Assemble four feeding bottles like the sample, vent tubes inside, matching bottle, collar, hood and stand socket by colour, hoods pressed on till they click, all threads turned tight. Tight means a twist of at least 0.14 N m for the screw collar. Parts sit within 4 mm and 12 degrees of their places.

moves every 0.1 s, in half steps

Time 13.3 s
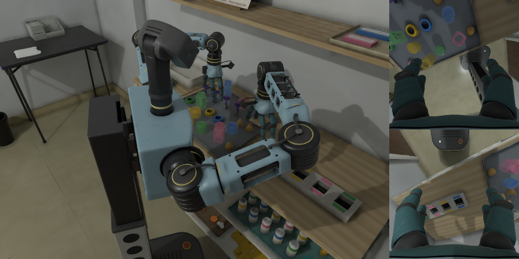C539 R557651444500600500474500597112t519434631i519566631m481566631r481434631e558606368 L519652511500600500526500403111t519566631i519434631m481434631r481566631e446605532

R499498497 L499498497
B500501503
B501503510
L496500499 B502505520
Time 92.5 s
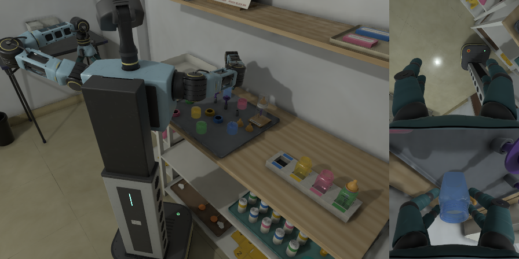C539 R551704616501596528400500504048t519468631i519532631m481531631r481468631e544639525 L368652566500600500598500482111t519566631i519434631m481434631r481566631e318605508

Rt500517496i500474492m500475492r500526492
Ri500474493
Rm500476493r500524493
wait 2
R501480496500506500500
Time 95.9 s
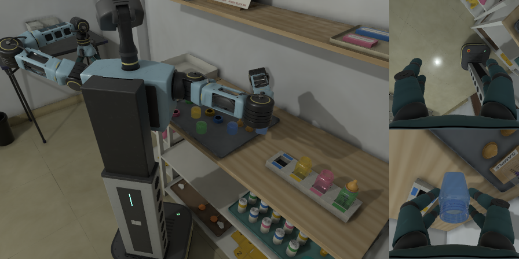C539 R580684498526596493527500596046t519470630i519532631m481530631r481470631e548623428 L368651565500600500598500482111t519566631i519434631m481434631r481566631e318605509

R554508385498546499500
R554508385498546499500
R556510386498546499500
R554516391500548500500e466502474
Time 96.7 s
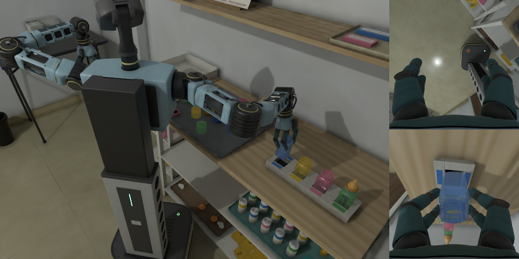C539 R597690464518596480573500568046t519470630i519532631m481530631r481470631e537624419 L368651565500600500598500482111t519566631i519434631m481434631r481566631e318605509

R504512493
hold
hold
R498498499500500500500
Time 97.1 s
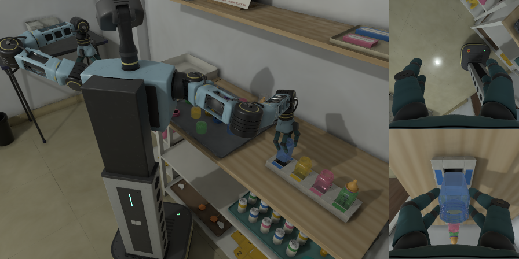C539 R597692463518596479578500563046t519470630i519532631m481530631r481470631e538624419 L368651565500600500598500482111t519566631i519434631m481434631r481566631e318605509

R500502500
R501514498
R499528497
R499538497
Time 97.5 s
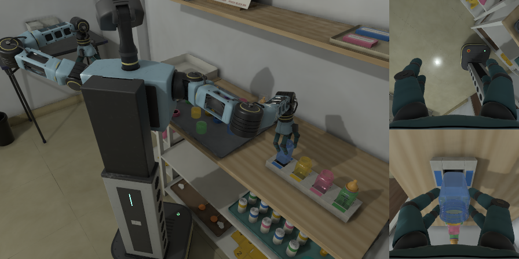C539 R597695463517596478578500563046t519470630i519532631m481530631r481470631e538624420 L368651565500600500598500482111t519566631i519434631m481434631r481566631e318605509

R498540499
R498538499
R498532499
R498522499
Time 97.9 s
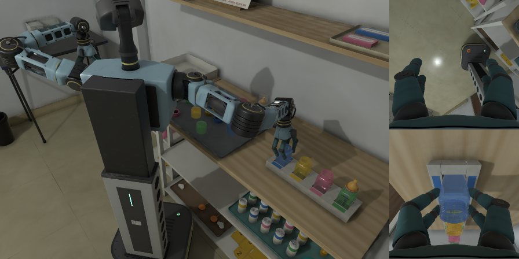C539 R597701463517596478578500563046t519470630i519532631m481530631r481470631e539625420 L368651565500600500598500482111t519566631i519434631m481434631r481566631e318605509

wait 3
Rt500508499i500486498m500488498r500512498
Rt500499500i500499500m500499500r500499500
Rt500498500i500502500m500502500r500498500
Rt500496500i500504500m500504500r500496500
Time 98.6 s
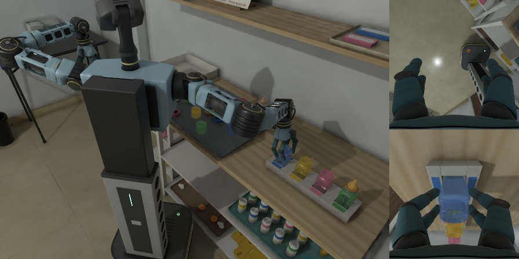C539 R597702463517596479578500563050t519467630i519534631m481532631r481467631e539625421 L368651565500600500598500482111t519566631i519434631m481434631r481566631e318605509

Rt500492500i500508500m500509500r500492500
Ri500508500m500509500r500491500
Ri500504500m500506500r500494500
Rm500502500r500498500
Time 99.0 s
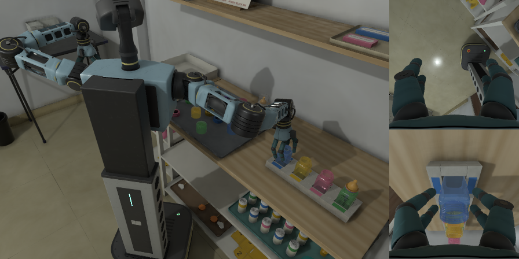C539 R597702463517596479578500563064t519460630i519540631m481540631r481460631e539625421 L368651565500600500598500482111t519566631i519434631m481434631r481566631e318605509

R500488500t500500501
R500466500e493502496
R500436500t500511500i500489500m500489500r500511500
R497406501t500504500i500494500m500493500r500507500
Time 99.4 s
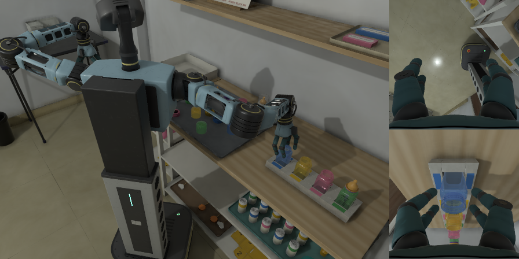C539 R597695463517596479578500563055t519465631i519536631m481536631r481464631e538625420 L368651565500600500598500482111t519566631i519434631m481434631r481566631e318605509

R490394518501500503500t500503500i500496500m500496500r500504500
R475398544503500503500t500505500i500495500m500495500r500505500
R463422576504500506500t500504499i500494499m500494499r500506499e525496519
R451454600t500511498i500484497m500484497r500516497e542504533
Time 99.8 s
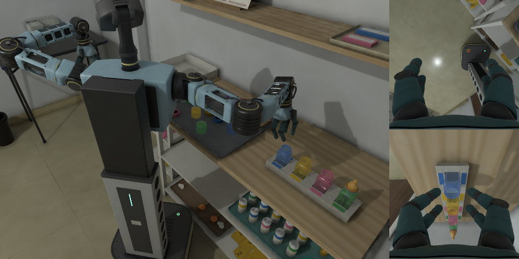C539 R593679471516597481578500563044t519470631i519530631m481530631r481470631e538622420 L368651565500600500598500482111t519566631i519434631m481434631r481566631e318605509

R445482612504500506500t500503500i500496500m500496500r500504500
R441500617505500504500t500509499i500489498m500489498r500511498
R440508619507500504500t500497501i500505501m500505501r500495501
R440512619507500504500
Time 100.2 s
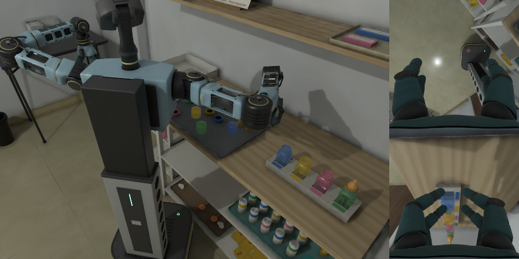C539 R583679492514598483578500563033t519475630i519524630m481523630r481477630e548623428 L368652565500600500598500482111t519566631i519434631m481434631r481566631e318605509

R438512619506500506500e560512574
R440512619m500504501e560514587
R440512619507500504500
R440512619507500504500
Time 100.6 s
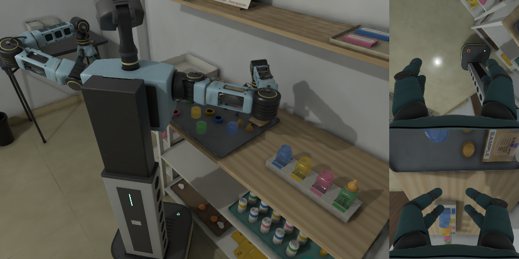C539 R573681513511598486578500563041t519471631i519528631m481529631r481472631e558625442 L368651566500600500598500482111t519566631i519434631m481434631r481566631e318605509

R438512619507500504500
R438512619507500504500
R439512617507500504500
R441512617507500504500
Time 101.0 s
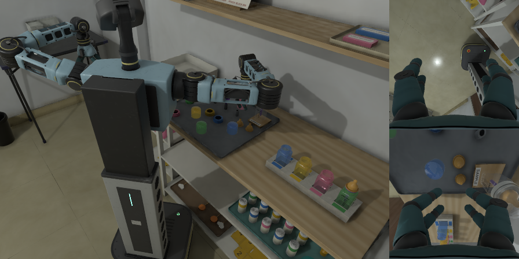C539 R563683533509599488578500563041t519471631i519529631m481529631r481472631e565626461 L368652566500600500598500482111t519566631i519434631m481434631r481566631e318605509

R441512617507500504500
R438512619507500504500
R438514619507500504500
R438512619507500504500e488504616
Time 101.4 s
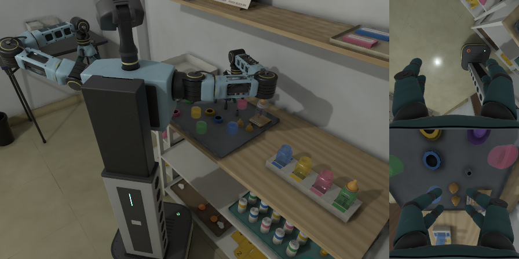C539 R553686554506599491578501562041t519471631i519529631m481529631r481472631e566628482 L368652566500600500598500482111t519566631i519434631m481434631r481566631e318605509

R441512617509500505500e476506614
R441512617509500505500e470502612
R441512617e458510610
R442512620507500504500e450510610
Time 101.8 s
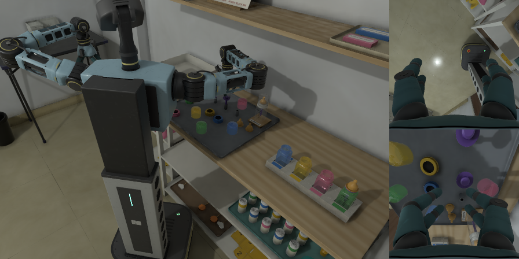C539 R543688575503600494578501562041t519471631i519529631m481529631r481472631e562629501 L368651566500600500598500482111t519566631i519434631m481434631r481566631e318606509

R443514616507500504500
R445518612510500503500
R452520596510500503500
R464524570510498503500
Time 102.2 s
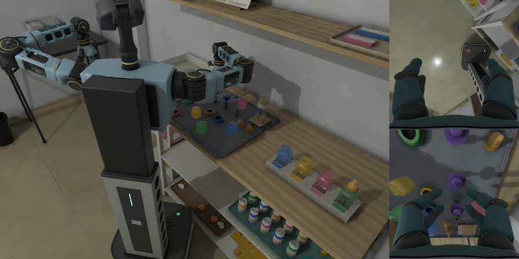C539 R533691593501600497578501562041t519471631i519529631m481529631r481472631e551631519 L368652566500600500598500482111t519566631i519434631m481434631r481566631e317605508

R479522544
R491514520506500502500
hold
hold
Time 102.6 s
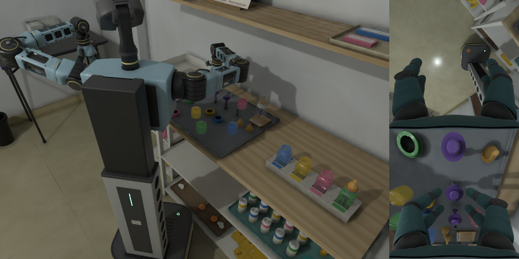C539 R531693598500600500578500562041t519471631i519529631m481529631r481472631e547633523 L368652566500600500598500482111t519566631i519434631m481434631r481566631e317605508

hold
hold
R503514497
R504530495
R504542495
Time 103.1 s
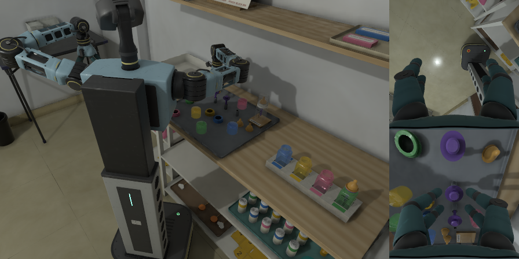C539 R531696597500600500578500562041t519471631i519529631m481529631r481472631e548633523 L368652566500600500598500482111t519566631i519434631m481434631r481566631e317605508

R503544497
R501532498
R499520497
hold
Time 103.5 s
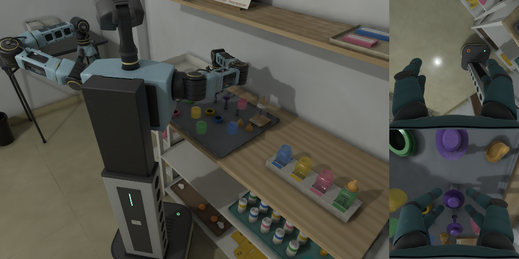C539 R532702597500600500578500562041t519471631i519529631m481529631r481472631e547636523 L368652566500600500598500482111t519566631i519434631m481434631r481566631e317605508

hold
R501500498
Rt500505500i500495500m500495500r500504500
hold
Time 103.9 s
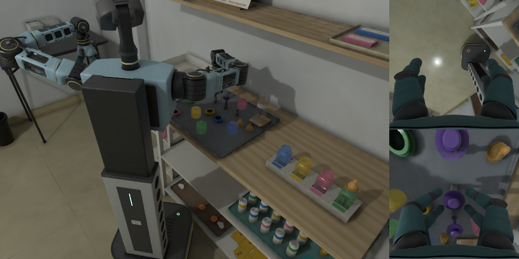C539 R532702597500600500578500562037t519473631i519527631m481527631r481473631e547636523 L368652566500600500598500482111t519566631i519434631m481434631r481566631e317605508

Rt500505500m500495500r500504500
Rt500505500i500495500m500495500r500504500
Rt500505500i500496500m500495500r500504500
Ri500496500r500504500
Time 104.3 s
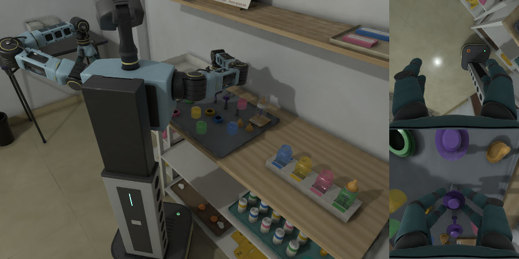C539 R532702597500600500578500562026t519479631i519522631m481522631r481477631e547636523 L368652566500600500598500482111t519566631i519434631m481434631r481566631e317605508

Rm500496499
Rt500505498i500492498m500490497r500508498
Rt500509496i500486495m500484494r500514495
Ri500486495r500514495
